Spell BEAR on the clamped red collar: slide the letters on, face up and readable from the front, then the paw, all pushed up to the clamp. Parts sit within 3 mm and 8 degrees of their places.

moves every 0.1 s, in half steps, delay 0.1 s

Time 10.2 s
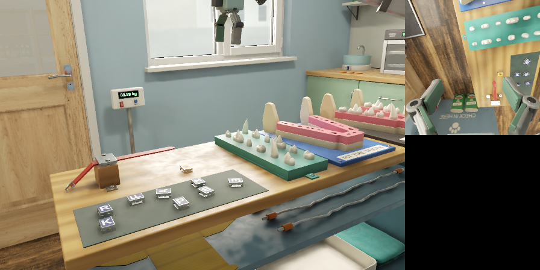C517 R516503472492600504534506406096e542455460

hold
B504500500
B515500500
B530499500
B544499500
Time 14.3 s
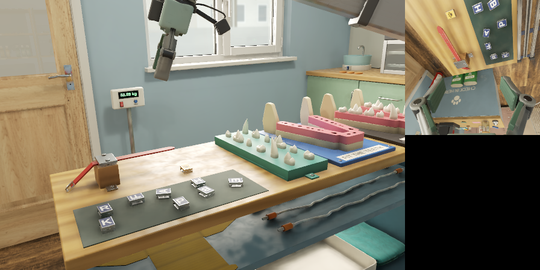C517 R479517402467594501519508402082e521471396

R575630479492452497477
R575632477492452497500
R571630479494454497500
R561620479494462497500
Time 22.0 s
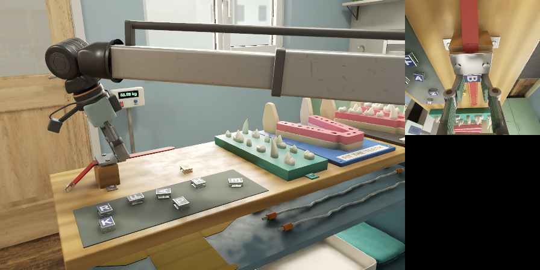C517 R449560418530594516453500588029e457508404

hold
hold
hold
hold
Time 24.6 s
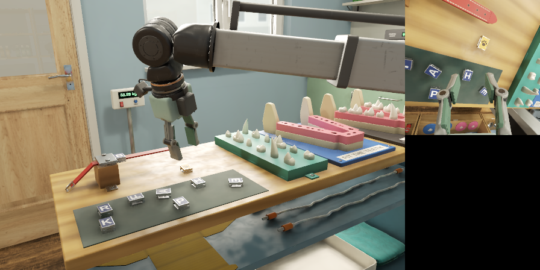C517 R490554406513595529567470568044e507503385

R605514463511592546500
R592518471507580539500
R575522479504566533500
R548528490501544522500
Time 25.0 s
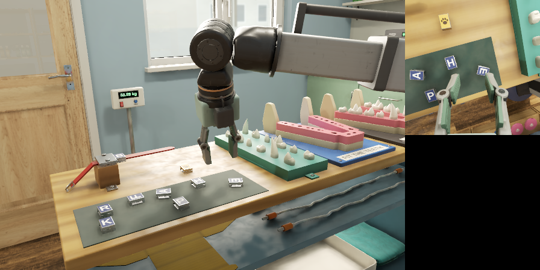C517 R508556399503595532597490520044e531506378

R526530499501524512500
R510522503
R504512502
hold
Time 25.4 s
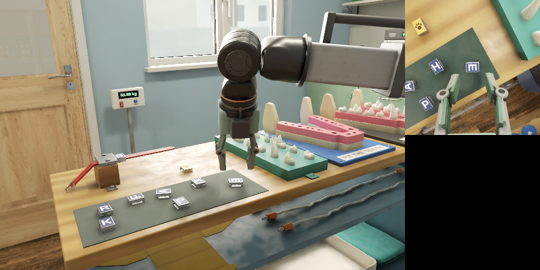C517 R514561398500595532600500500044e539510377

hold
R499516506
R499532510
R500544514
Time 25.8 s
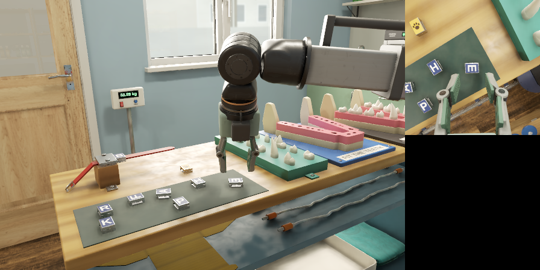C517 R515563399500595532600500500044e539511377

R500544514
R501538512
R499528510
R499516506
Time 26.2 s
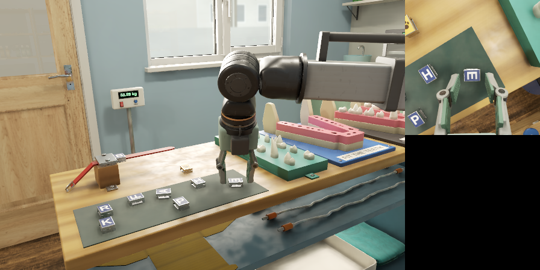C517 R514570401500595532600500500044e539517379

R502508502
R500504500
hold
R500500500500502500460
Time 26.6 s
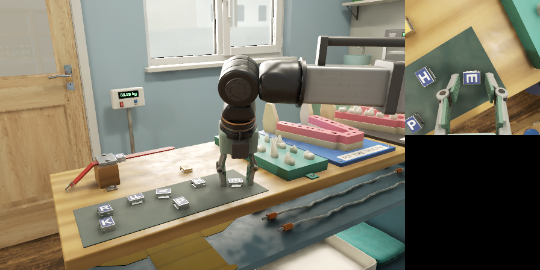C517 R514571402500595532600500500044e539519380

R500500500500502500460
R500500500500500500460
R500500500500500500460
R500500500500500500470
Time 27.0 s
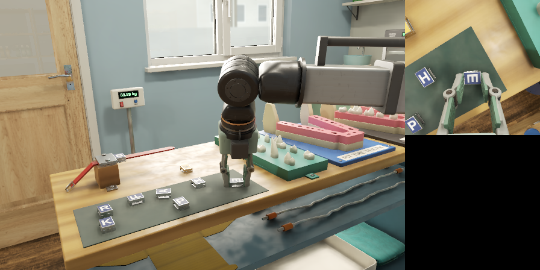C517 R515571402501595532600500499029e539519380

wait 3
R498472500500496500500
R495446505498488500500
R483440522498460500500
R470454545498432500500
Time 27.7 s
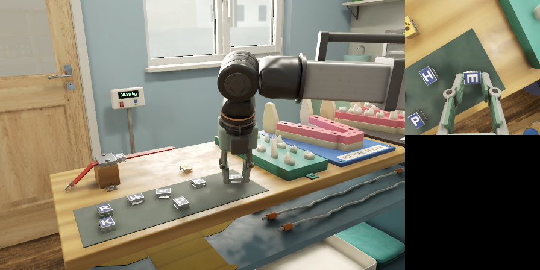C517 R514566402499595531600500504029e539513381

R460474560498410500500
R457480567500402500500
R457486567500398502500
R457488567500398502500
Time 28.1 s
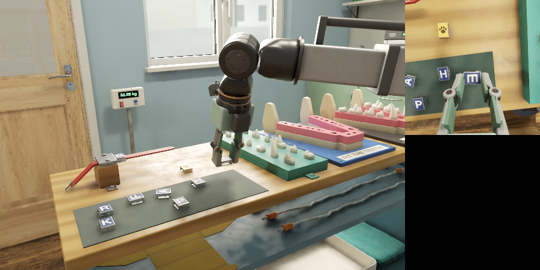C517 R508561412485595526585500552029e541509393

R457492567500398502500
R457494567502398500500
R457496567502396500500
R458496565502396500500
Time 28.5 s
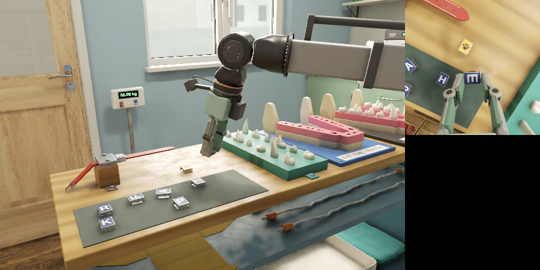C517 R501560422473595514547501588029e540508406

R458498565500398502500
R460500564500400502500
R459502555500410502500
R458504543500424502500
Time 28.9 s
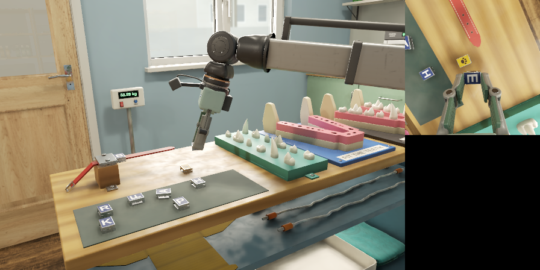C517 R493559434470595494481500598029e531508429

R459504521500450502500
R463504504500472502500
R476502495
R489502495502496500500
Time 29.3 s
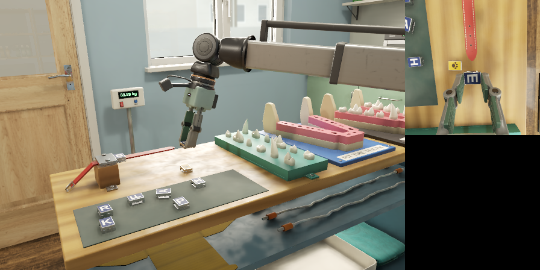C517 R487560438472595485455501589029e525509435

R496500498
hold
R500500500500500500500
hold
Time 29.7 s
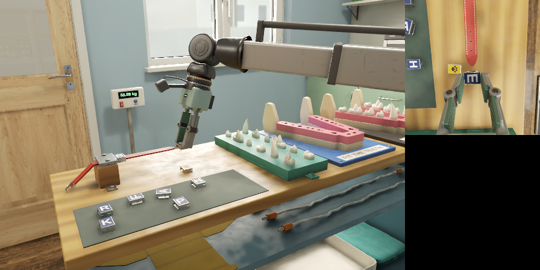C517 R485560438472595485453500588029e523509435

R500500500
hold
R491500495
R483500490
R473500487
R470500484
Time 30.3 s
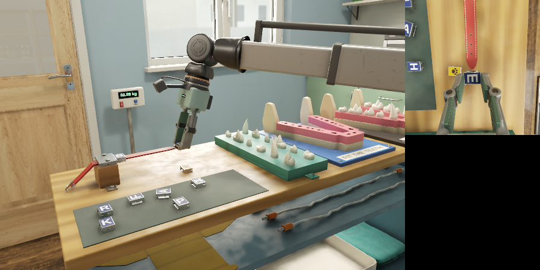C517 R483560436472595485453500588029e521509434

R468500484
R464500481
R455500476
R441500469
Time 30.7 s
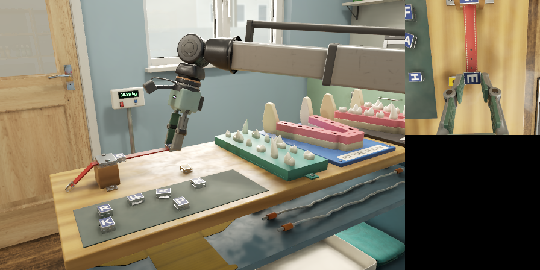C517 R478560434472595485453500588029e517509432

R432500461
R428500461
R428500461
R432500463
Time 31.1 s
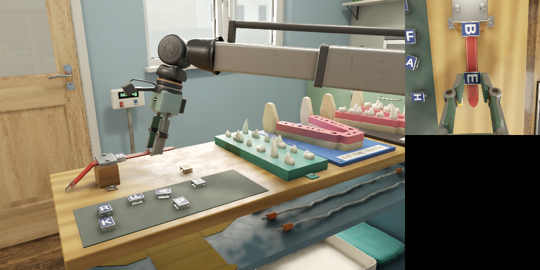C517 R465560427472595485453500588029e504508426

R445500471
R459498477
R472498484
R479500489
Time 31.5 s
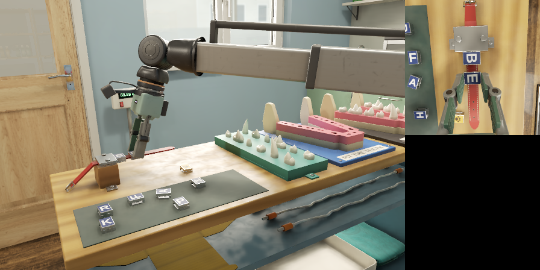C517 R457560422472595485453500588029e496508422

R487500492
hold
hold
hold
R500500500500500500515
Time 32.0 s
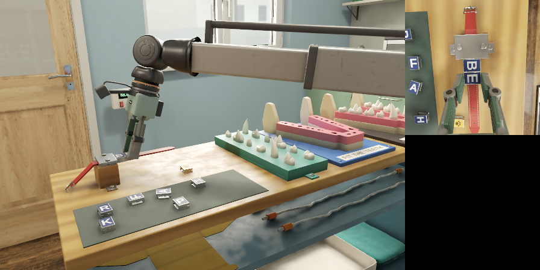C517 R455560421472595485453500588029e495508422

hold
hold
hold
hold
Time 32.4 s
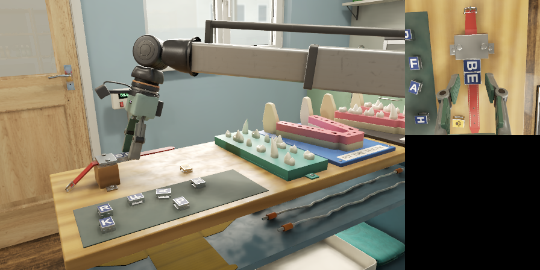C517 R455560421472595485453500588044e495508421

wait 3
R506476499502496500500
R513454494508490503500
R526444473525472507500
R537454446545452510500
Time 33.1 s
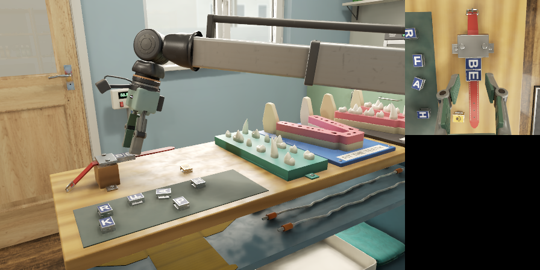C517 R456556421471595487450497587044e495505421

R547470425560434505500
R550484418567426496500
R552496418567424482500
R553508416562424469500
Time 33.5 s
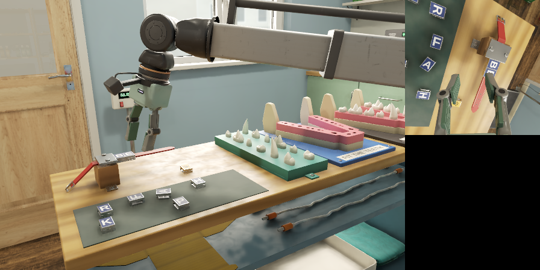C517 R465550407472595512419470550044e505500395

R552520418554426458500
R550530422542428451500
R542538435530440451500
R534542450522452456500
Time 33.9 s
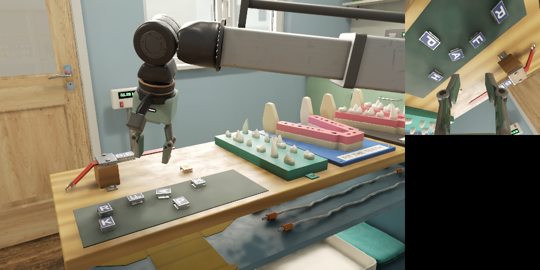C517 R473554395486595528402483508044e506503378

R522540470512470471500
R511536489506484483500
R504524499
hold
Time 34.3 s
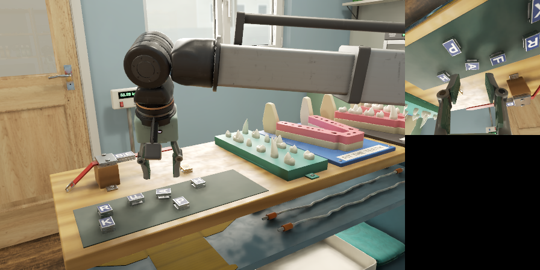C517 R477561390496594534401500490044e504510369

R500504500
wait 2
R499516506
R499532512
R498544516
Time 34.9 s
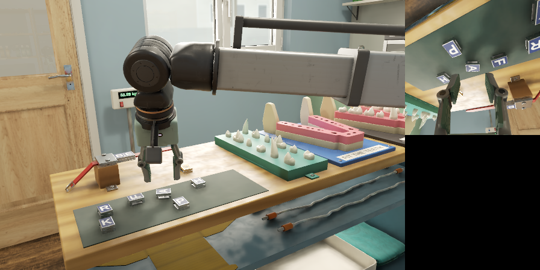C517 R477563391497594534401500490044e503512370

R498544516
R498536514
R499528510
R499516506
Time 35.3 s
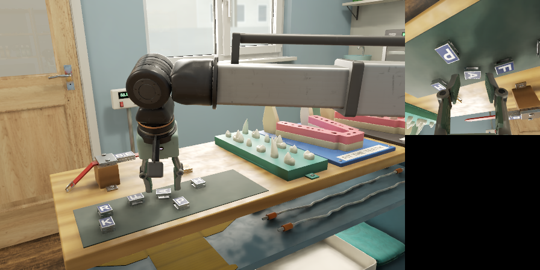C517 R476569393497594534401500490044e503517372

hold
R500502502
R500500502500500500460
R500500500500500500460
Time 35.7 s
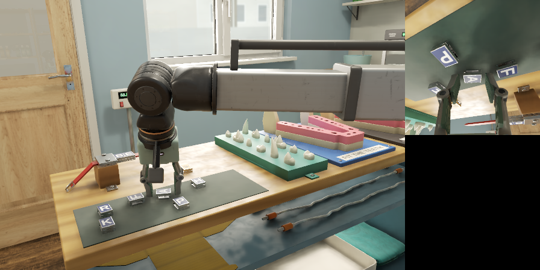C517 R476571394497594534401500490044e503519372

R500500500500500500460
R500500500500500500469
hold
hold
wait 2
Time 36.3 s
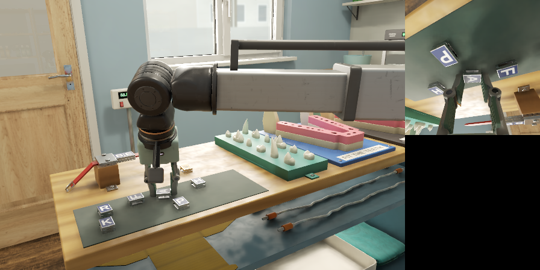C517 R476571394497594534401500490029e503519372

R500474500
R503450506498506500500
R512438536498528500500
R519444571498554500500
R526456602500576500500
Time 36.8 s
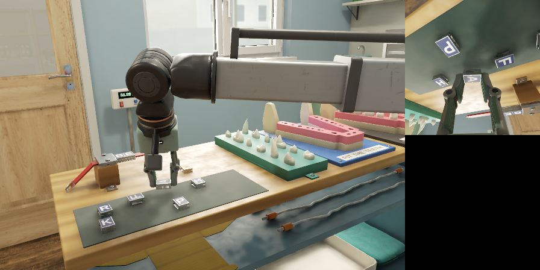C517 R477564397499594533400500498029e502511377

R530464617500586500500
R533472623500590498500
R533476625500592498500
R531480621502588498500
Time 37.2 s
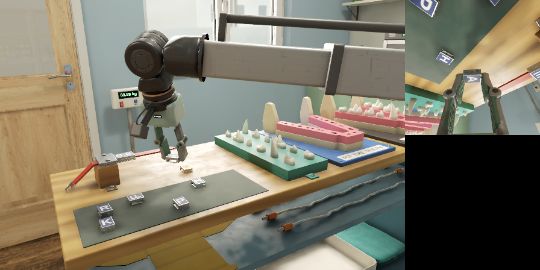C517 R482558417516594529412500547029e497506398

R528486612502584498500
R515500591502570498500
R500516564500556498500
R488526533500534500500
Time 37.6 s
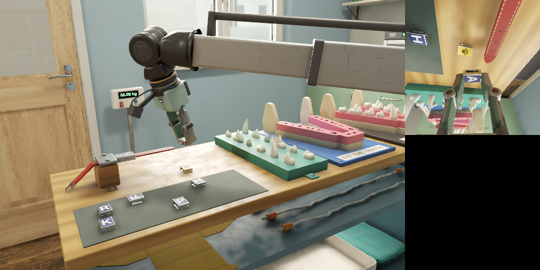C517 R487556433527594520440500580029e495505414

R483526510500518500500
R488518499
hold
hold
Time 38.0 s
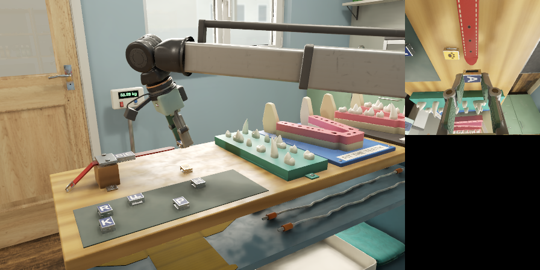C517 R484560437530594516453500588029e490509420

hold
R491500495
R481500490
R471500486
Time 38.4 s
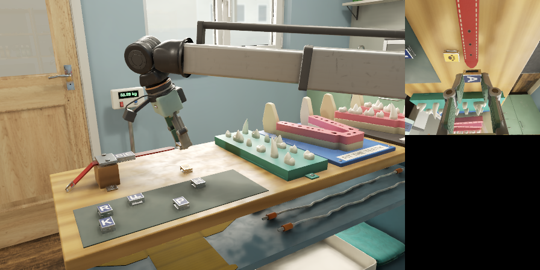C517 R483560436530594516453500588029e489509420

R468500484
R466500482
R463500477
R451500472
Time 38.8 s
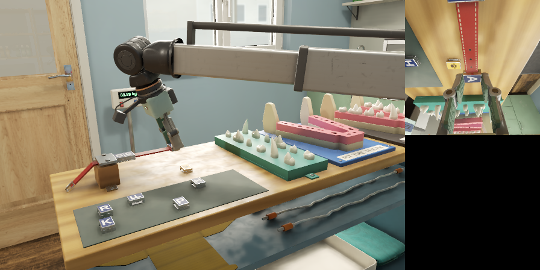C517 R478560434530594516453500588029e485509418

R438500466
R430500463
R430500463
R441498469
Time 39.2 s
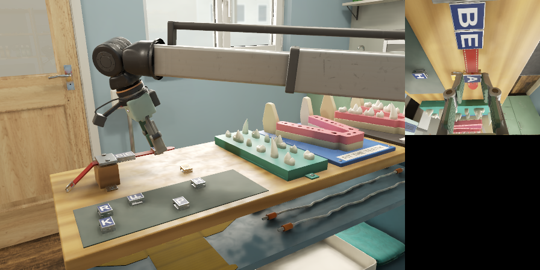C517 R466560427531594516453500588029e473509412

R453498476
R468500482
R477500487
R487500492
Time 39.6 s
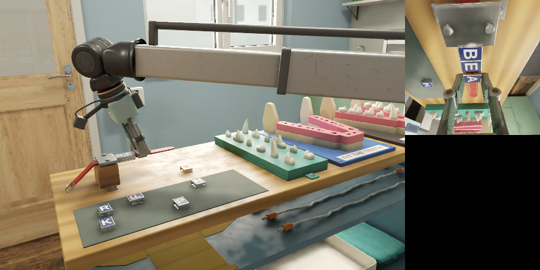C517 R459560424530594516453500588029e466508409

hold
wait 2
R500500500500500500515
hold
hold
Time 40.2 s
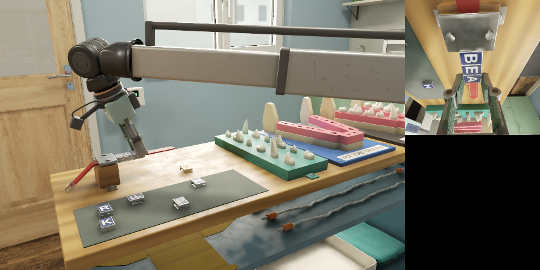C517 R459560423531594516453500588029e466508409

hold
hold
hold
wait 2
R502472498503498504500
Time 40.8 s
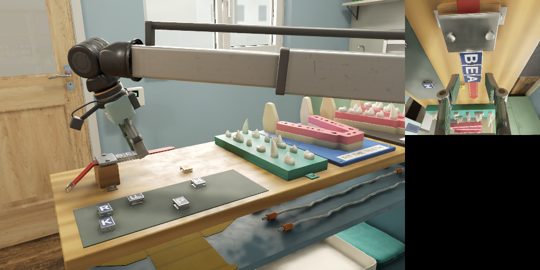C517 R459560423531594516453500588044e466508409

R505446489507496511500
R504426454518492530500
R499430413528488554492
R493452378515486574500
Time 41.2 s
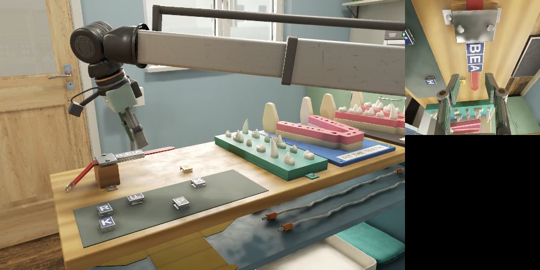C517 R459550417515596525451486586044e474499398

R491480362492484584500
R491516362459486572500
R491542364437486551500
R490560386432486526500
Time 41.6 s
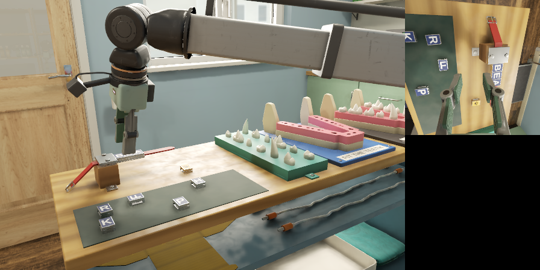C517 R458549397476596515453475584036e494497385

R491564412440488509500
R491558442460492501500
R490546465478496499500
R492528485
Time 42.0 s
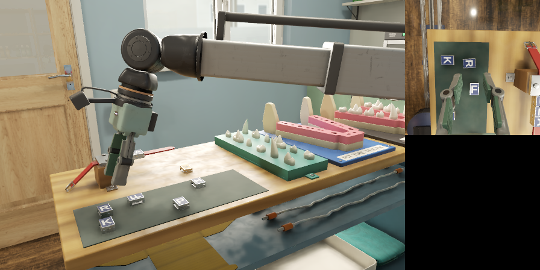C517 R456559382469594484448498586036e498507387

R497514494
hold
hold
hold
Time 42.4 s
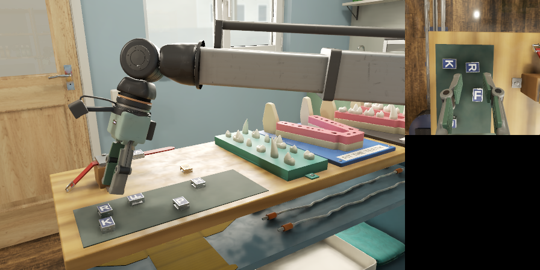C517 R456562381469593482448500585036e498510387

R494516497
R489532495
R485544492
R485544492
R489536493
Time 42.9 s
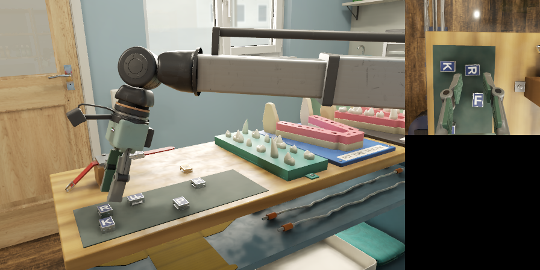C517 R454566380470593482448500585036e496514386

R493528495
R494516497
hold
hold
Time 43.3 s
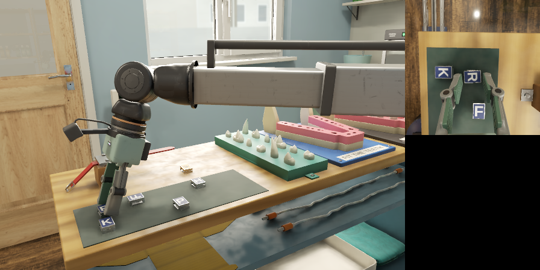C517 R452571379470593482448500585036e494519386

R500500500500500500464
hold
hold
hold
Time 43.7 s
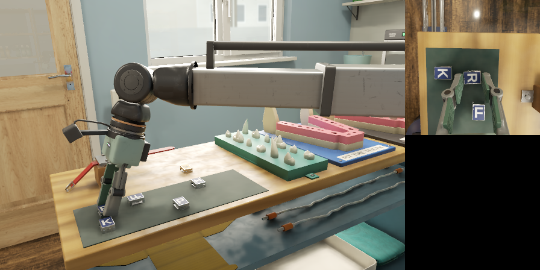C517 R452571379470593482448500585029e494519386

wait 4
R502476502
R509452511
R527436542
R549438575498502500500
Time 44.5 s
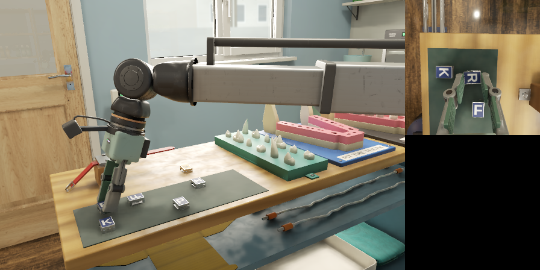C517 R453567380469593482448500585029e496513387

R564450605
R572458618500504500500
R576468622
R575474624500504500500
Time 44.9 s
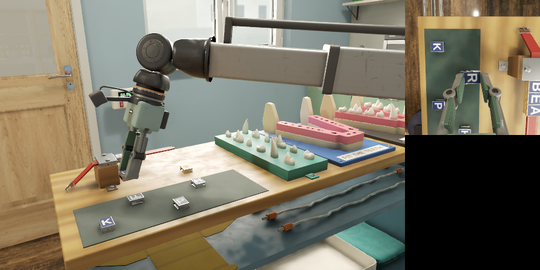C517 R464558397469593482449500586029e507507404

R577480626
R577486626500504498500
R577492626
R573498624502504498500
